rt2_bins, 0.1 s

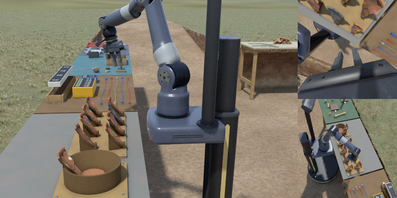R 305 -358 301, -23 0 -97, 70 -69 -17, 30. Base. Camera 278 1383 623, -8 -96 -29, -100 8 0

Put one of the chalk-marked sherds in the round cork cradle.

0 132 127 118 132 132 141 185 128 128 128
